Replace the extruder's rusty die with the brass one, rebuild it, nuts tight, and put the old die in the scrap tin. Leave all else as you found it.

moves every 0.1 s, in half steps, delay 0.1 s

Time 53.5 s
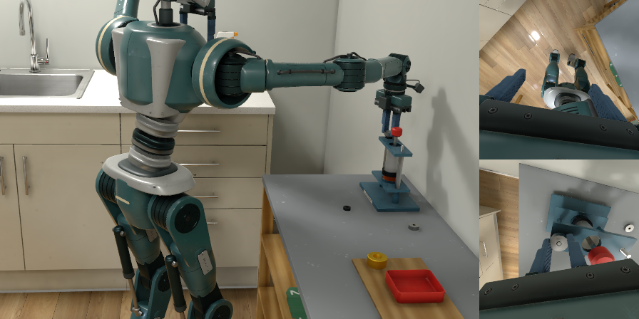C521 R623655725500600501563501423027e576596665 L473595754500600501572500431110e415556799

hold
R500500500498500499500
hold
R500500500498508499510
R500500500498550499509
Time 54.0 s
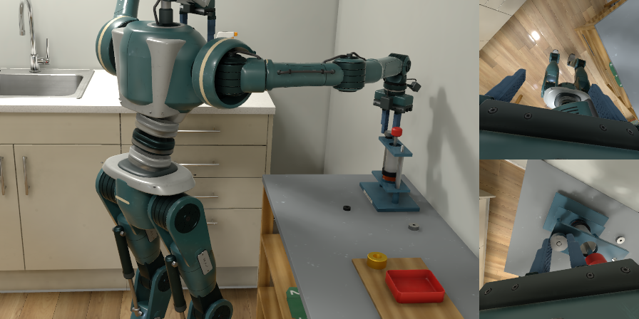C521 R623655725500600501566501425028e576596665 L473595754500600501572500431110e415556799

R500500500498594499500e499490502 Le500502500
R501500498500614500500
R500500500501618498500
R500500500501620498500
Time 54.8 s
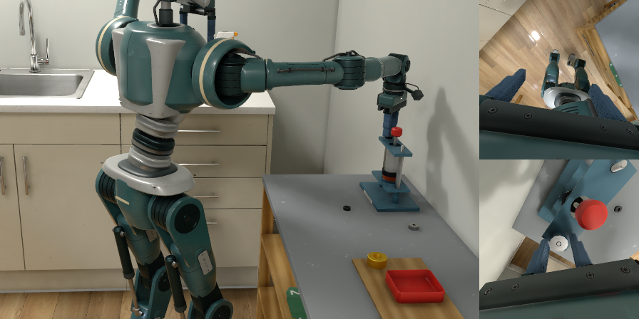C521 R623655725501600500424500435036e576595666 L473595754500600501572500431110e415556799

R500500500503618499500
R500500500500618500500e498494503
R500500500500620500500
R500500500501620498500
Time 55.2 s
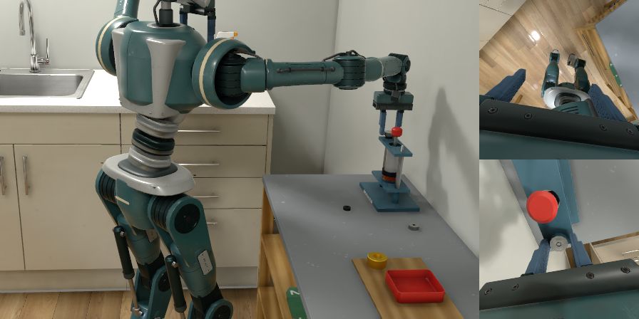C521 R623656725500600500402500518036e576594666 L473595754500600501572500431110e415556799

R501500498501620498500
R501500498501620498500
R500500500500620500500
R500500500500618500500e498492503
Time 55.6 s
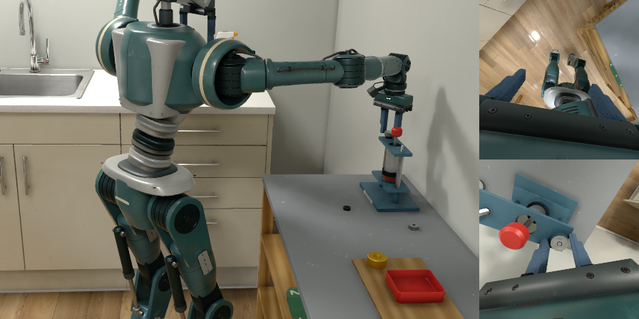C521 R623655724500600500453500588036e576594666 L473595754500600501572500431110e415556799

R500500500501618498500
R499500502501620498500
R500500500501620498500
R500500500501618498500
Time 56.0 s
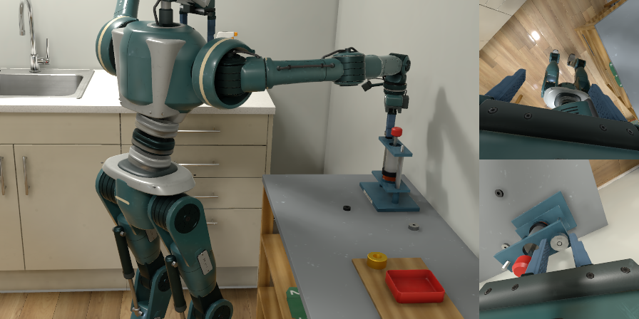C521 R623656725500600500540500592036e576593666 L473595754500600501572500431110e415556799

R500500500503618499500
R500500500502620501500
R500500500500620500500
R500500500500620500500e498490503
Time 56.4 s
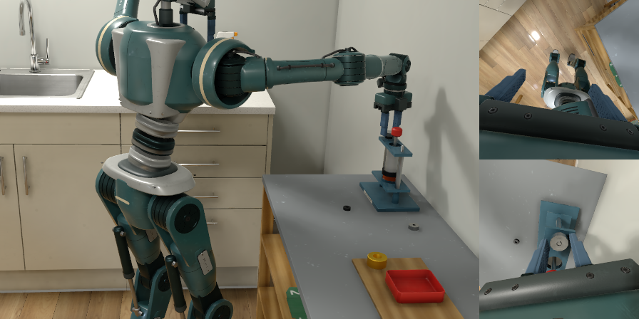C521 R623655725500600500596500527036e576593666 L473595754500600501572500431110e415556799

R500500500501612498500
R500500500501570498500
R500500500500524500500
hold
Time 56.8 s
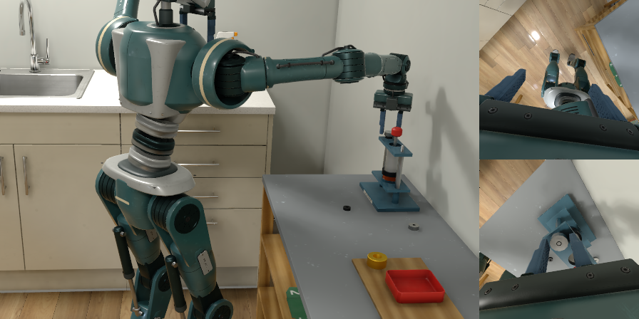C521 R623655725501600500593500463036e576591666 L473595754500600501572500431110e415556799

hold
R500500500500494500464
R500500500500482500500
R500500500500442500500
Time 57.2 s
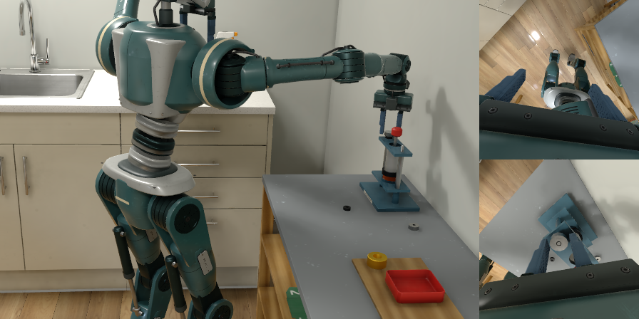C521 R623655725500600500594500466031e576591667 L473595754500600501572500431110e415556799

R500500500499404502500
R500500500499386502500
R500500500500382500500
R500500500499382502500
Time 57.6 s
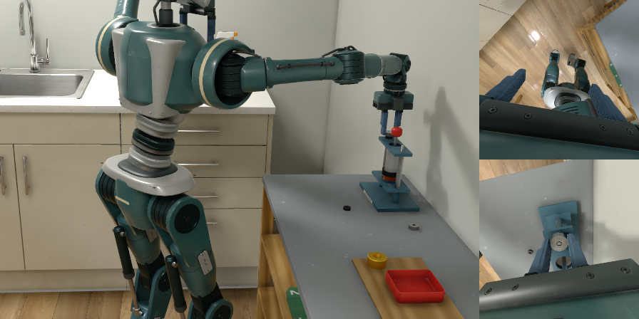C521 R623655725500600500593500536029e576592666 L473595754500600501572500431110e415556799

R498500499499382502500
R498500499499380502500
R498500499499382502500
R498500499497382501500
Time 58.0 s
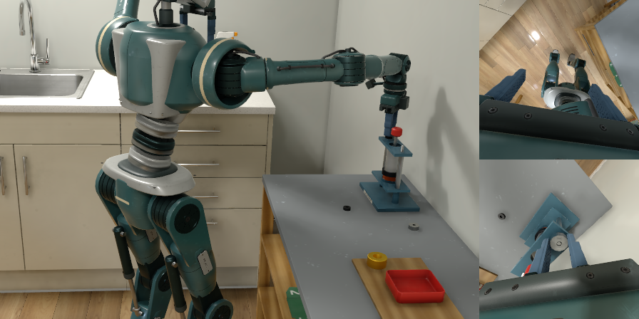C521 R623655725500600500531499595029e576593666 L473595754500600501572500431110e415556799

R498500499497382501500
R498500499497382501500
R498500499497382501500
R498500499497380501500e499496502
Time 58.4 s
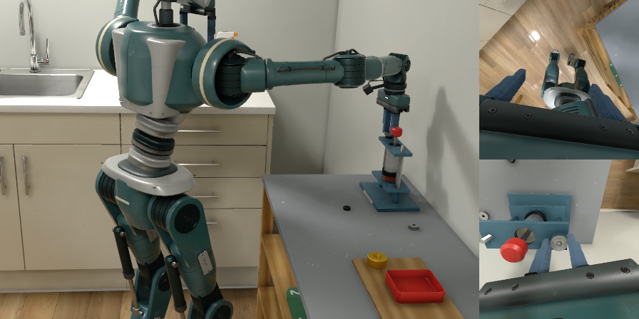C521 R623655725501600501446500584029e576594665 L473595754500600501572500431110e415556799

R498500499497380501500
R498500499497382501500
R498500499497382501500
R498500499497382501500
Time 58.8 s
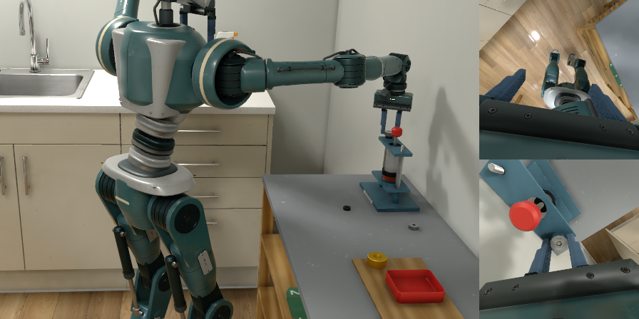C521 R623655725500600501401500512029e576594665 L473595754500600501572500431110e415556799

R498500499497382501500
R498500499497382501500
R498500499499382502500
R498500499499382502500
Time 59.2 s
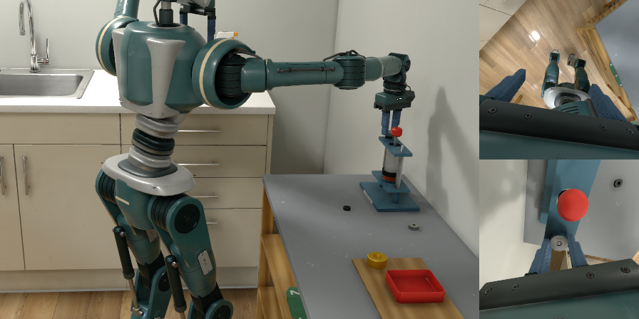C521 R623655725501600500428501430029e576595665 L473595754500600501572500431110e415556799

R498500499499380502500
R500500500497380501500
R500500500497382501500
R500500500497382501500e498494503
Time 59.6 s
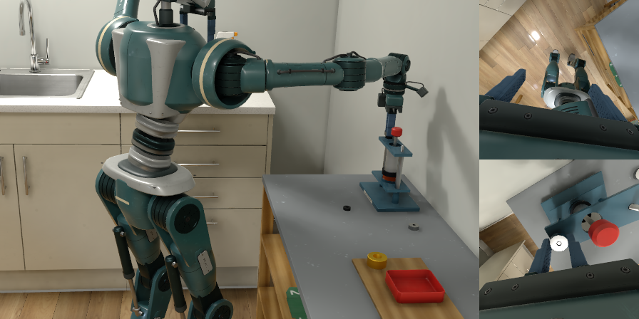C521 R623655725501600501509501400029e576596665 L473595754500600501572500431110e415556799

R500500500497390501500
R500500500497432501500
R500500500497474501500
hold
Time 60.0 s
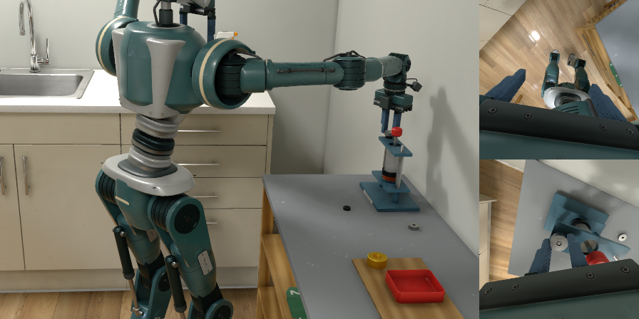C521 R623655725500600501566501425029e576595666 L473595754500600501572500431110e415556799

hold
R500500500498550499510
R500500500499600497507
R501500498501618498500
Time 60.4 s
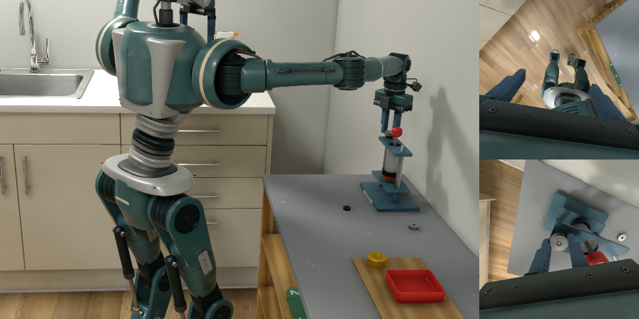C521 R623655725500600500546500411036e576595666 L473595754500600501572500431110e415556799

R501500498501620498500
R500500500500620500500
R500500500500620500500
R500500500501620498500
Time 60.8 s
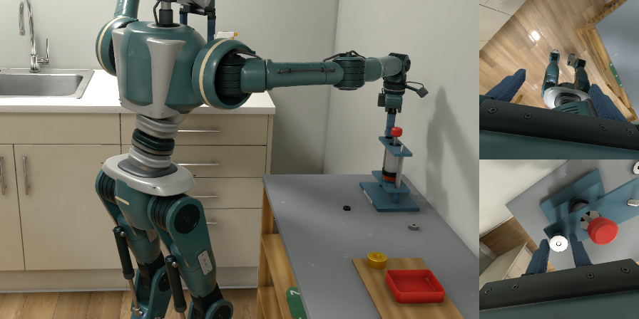C521 R623655725500600500460500408036e576595666 L473595754500600501572500431110e415556799

R500500500501620498500
R500500500501620498500e501492503
R500500500501620498500
R500498500501618498500
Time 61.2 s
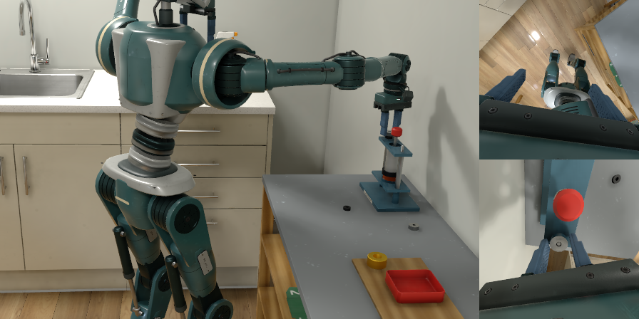C521 R623655725500600500403500475036e576594666 L473594754500600501572500431110e415556799

R500500500503618499500
R500500500503620499500
R500500500500620500500
R500500500500620500500
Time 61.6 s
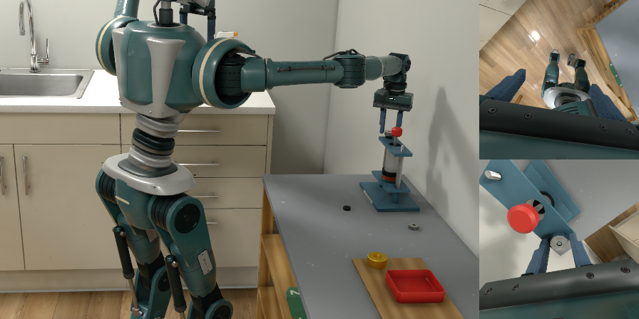C521 R623655725500600500420500560036e576594666 L473595754500600501572500431110e415556799

R500500500501620498500
R500500500501620498500e498488499
R500500500500618500500
R500500500500618500500
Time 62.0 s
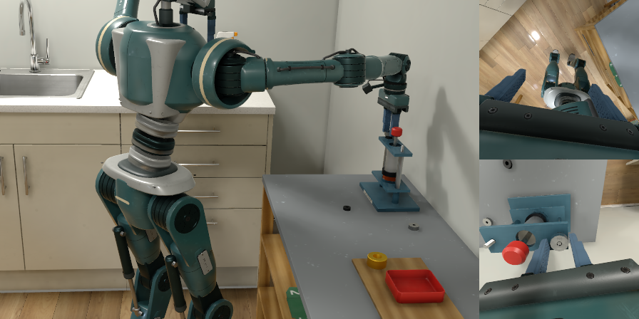C521 R623655724500600500496500600036e576592666 L473595754500600501572500431110e415556799

R500500500501620498500
R500500500501620498500
R500500500501620498500
R500500500500620500500
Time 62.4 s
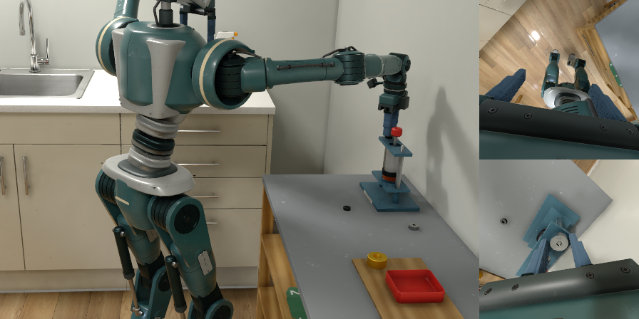C521 R623655724500600500576500565036e576592666 L473595754500600501572500431110e415556799

R500500500500618500500
R500500500501618498500
R500500500501612498500
R498500499502570501500
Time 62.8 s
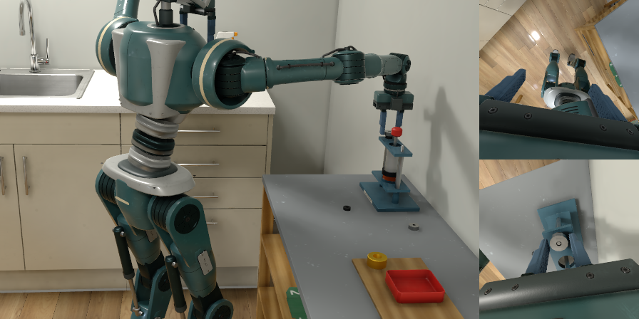C521 R623655725501600500598499483036e576592666 L473595754500600501572500431110e415556799

R499500502502526501500
R500500500500504500500
R500500500
R500500500500498500464
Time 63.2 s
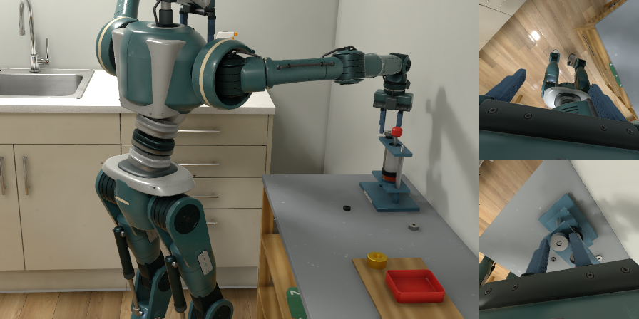C521 R623655724500600500593500462036e576592666 L473595754500600501572500431110e415556799

R500500500500494500500
R500500500500482500500
R500500500500442500500
R500500500500404500500
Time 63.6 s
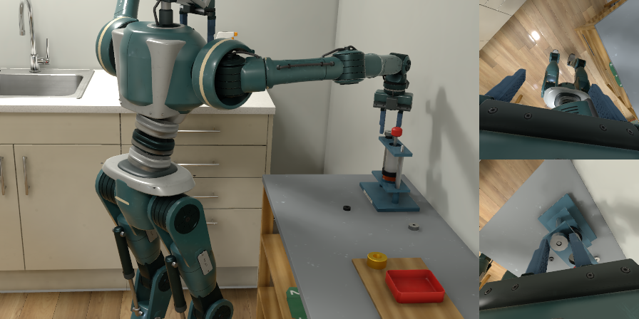C521 R623655725500600500596500473036e576592666 L473595754500600501572500431110e415556799

R500500500499386502500
R500500500497382501500
R500500500498382499500e500494500
R500500500500382500500
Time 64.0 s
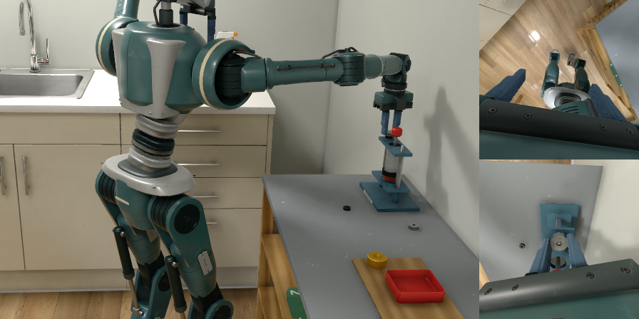C521 R623655725500600500584500555027e576592666 L473595754500600501572500431110e415556799

R498500499499380502500
R498500499499380502500
R498500499499382502500
R498500499497382501500
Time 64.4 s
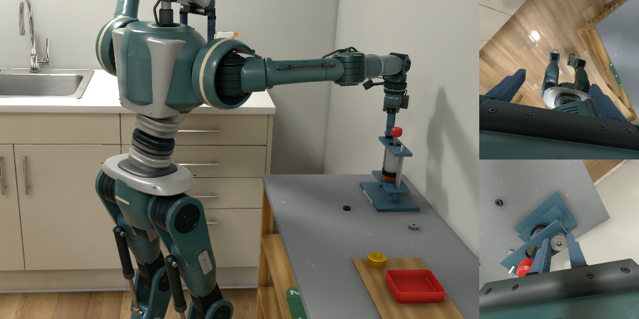C521 R623655725500600501510499599027e576593666 L473595754500600501572500431110e415556799

R498500499497382501500
R498500499497382501500
R498500499497380501500
R498500499497380501500
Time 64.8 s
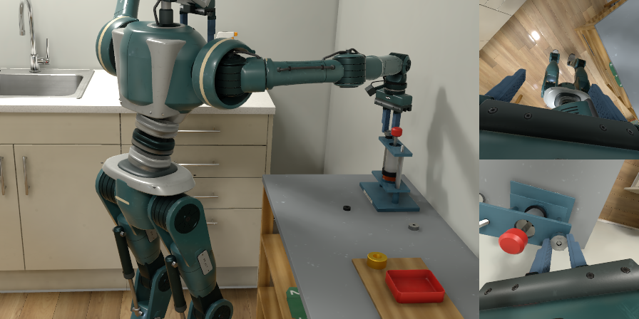C521 R623655725500600501429499571027e576594665 L473595754500600501572500431110e415556799

R498500499497382501500
R499500497497382501500
R499500497497382501500
R499500497497382501500
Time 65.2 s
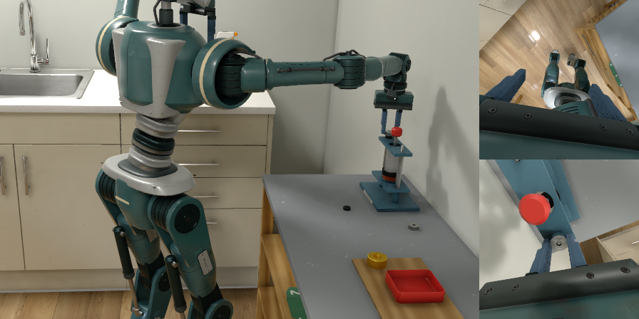C521 R623655725500600501401500489027e576595666 L473595754500600501572500431110e415556799

R499500497497382501500
R499500497497380501500e499496502
R501500498497380501500
R501500498497382501500
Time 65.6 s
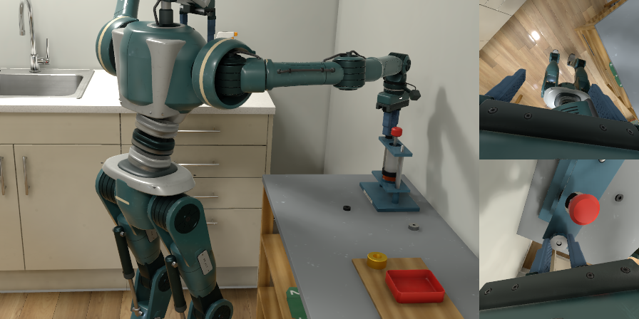C521 R623655725500600501446501416027e576595666 L473595754500600501572500431110e415556799

R501500498497382501500
R501500498497382501500
R501500498497382501500
R500500500497390501500
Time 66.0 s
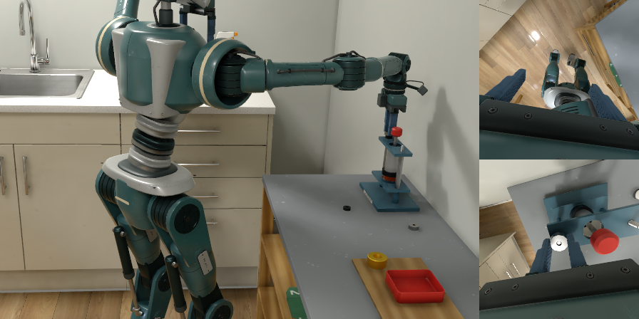C521 R623655725500600501531501405027e576596665 L473595754500600501572500431110e415556799

R500500500498430499500
R500500500498474499500
hold
hold
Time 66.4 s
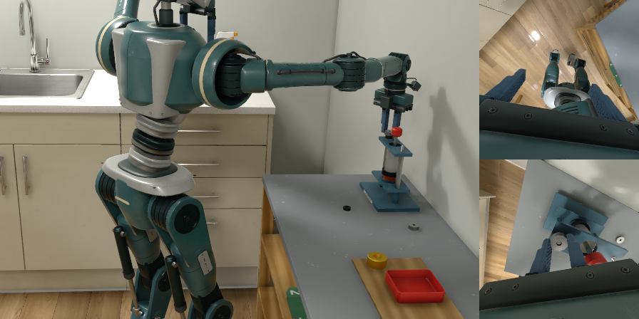C521 R623655725500600501567501426027e576596665 L473595754500600501572500431110e415556799

R500500500498550499510
R500500500498600499509
R500500500499618497500e498492499
R500500500501618498500
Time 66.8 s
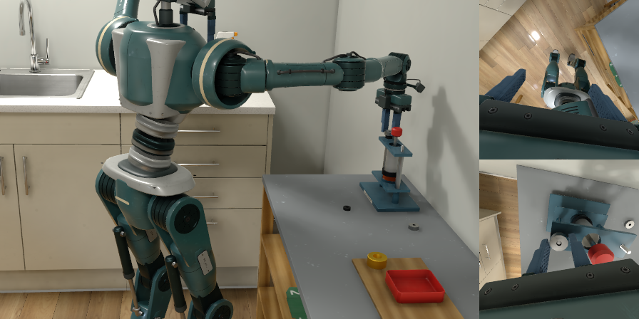C521 R623655725500600500526500403036e576595666 L473595754500600501572500431110e415556799

R500500500501620498500
R500500500501620498500
R500500500501620498500
R500500500503620499500
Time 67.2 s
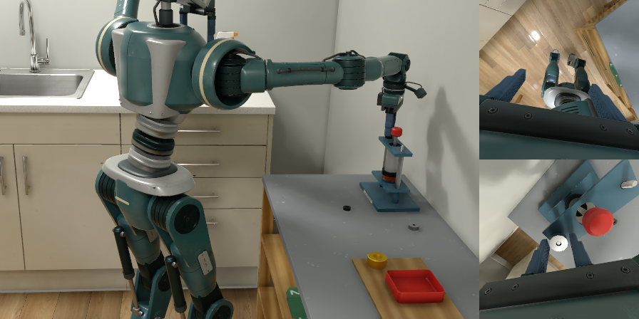C521 R623655725500600500441500419036e576595666 L473595754500600501572500431110e415556799

R500500500503620499500
R500500500500618500500e498492503
R500500500500618500500
R500498500501620498500
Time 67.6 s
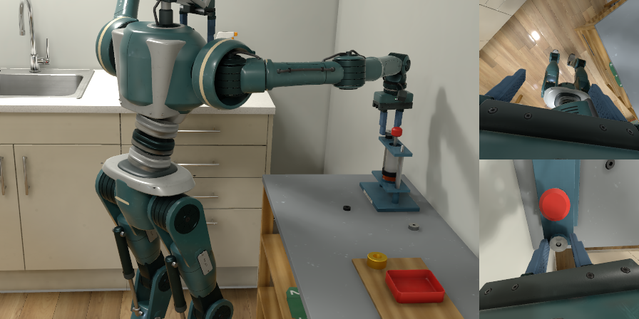C521 R623655725500600500400500496036e576594666 L473594754500600501572501431110e415556799

R501500498501620498500
R500500500501620498500
R500500500500620500500
R500500500500618500500
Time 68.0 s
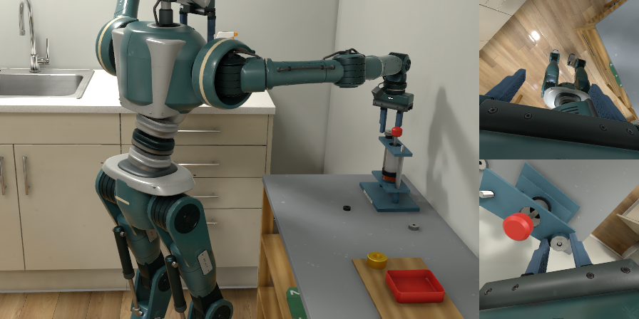C521 R623655725500600500435500576036e576594666 L473595754500600501572500431110e415556799

R500500500501618498500
R500500500501620498500
R500500500501620498500e498490499
R500500500501620498500
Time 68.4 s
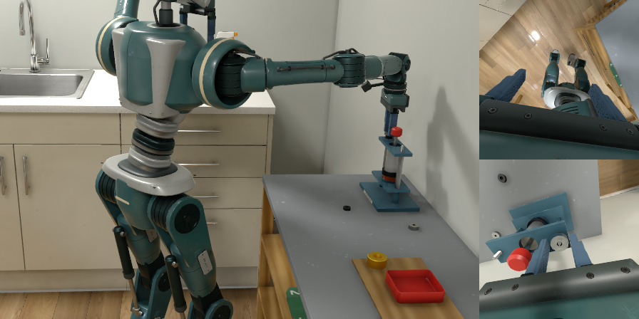C521 R623655724500600500518500598036e576593666 L473595754500600501572500431110e415556799

R500500500501620498500
R500500500502620501500
R500500500502618501500
R500500500500618500500
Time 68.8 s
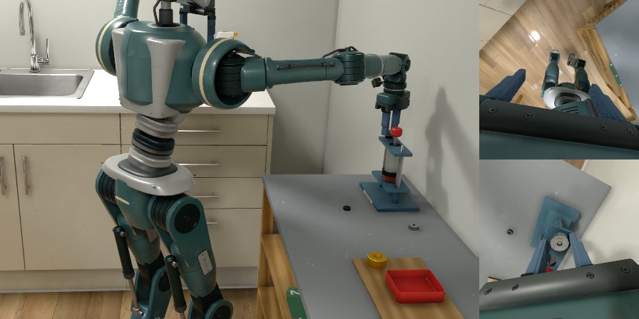C521 R623655724500600500588500547036e576592666 L473595754500600501572500431110e415556799

R500500500501620498500
R500500500501612498500
R500500500500570500500
hold
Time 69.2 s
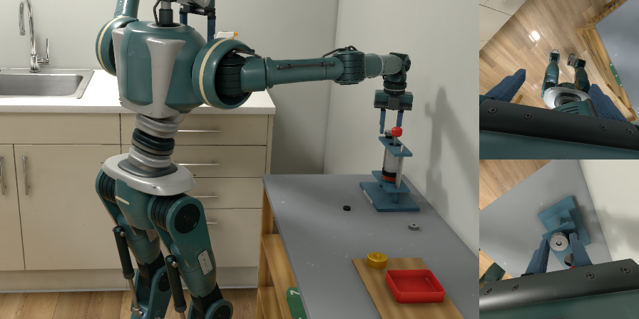C521 R623655724500600500595500467036e576592666 L473595754500600501572500431110e415556799

R500500500500504500500
hold
R500500500
R500500500500498500464
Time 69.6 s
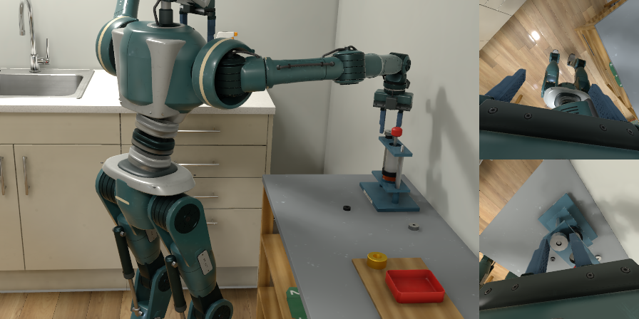C521 R623655724500600500593500463036e576592666 L473595754500600501572500431110e415556799

R500500500500494500500
R500500500500482500500
R500500500500442500500
R500500500499402502500
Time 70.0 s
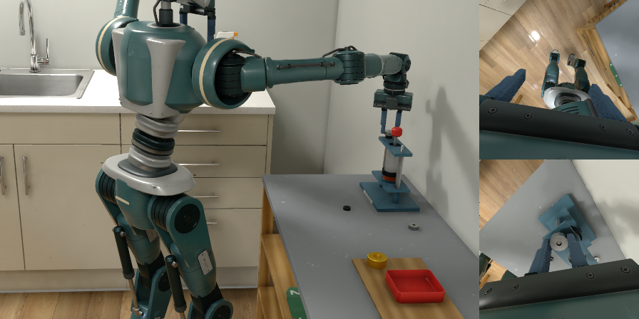C521 R623655725500600500597500474029e576592666 L473595754500600501572500431110e415556799

R500500500499386502500e497494501
R500500500500382500500
R500500500499382502500
R500500500497382501500
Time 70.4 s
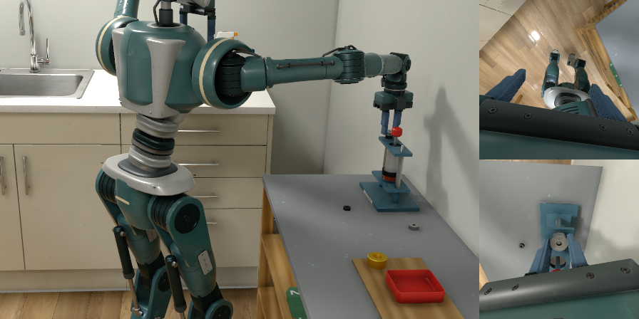C521 R623655725500600500583500555028e576592666 L473595754500600501572500431110e415556799

R498500499498382499500
R498500499499380502500
R498500499499380502500
R498500499499382502500
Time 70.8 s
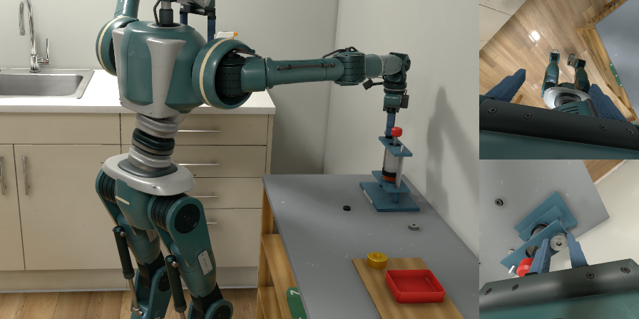C521 R623655725500600500509500600028e576593666 L473595754500600501572500431110e415556799

R498500499497382501500
R498500499497382501500
R498500499497382501500
R498500499497382501500
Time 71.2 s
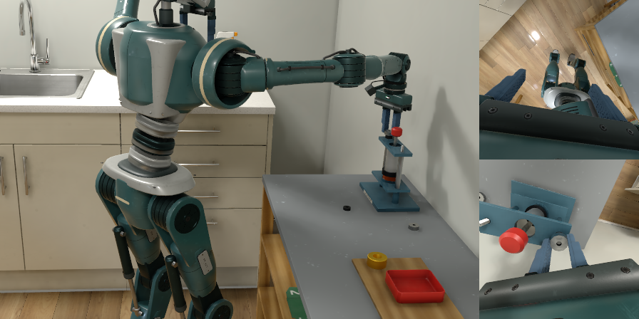C521 R623655725501600500429500570028e576594666 L473595754500600501572500431110e415556799

R498500499499382502500
R498500499499382502500
R500500500499380502500
R500500500499380502500
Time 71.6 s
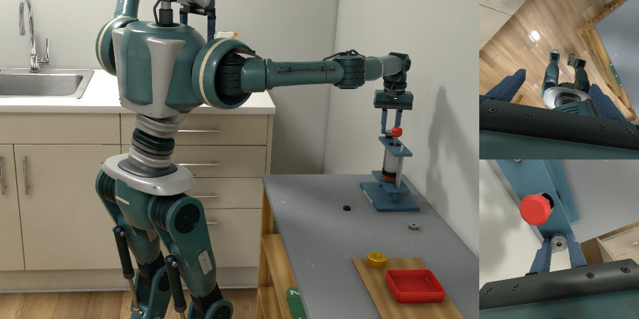C521 R623655725500600500401500489027e576595665 L473595754500600501572500431110e415556799

R500500500497382501500
R498500499497382501500e499492502
R498500499499382502500
R498500499499382502500
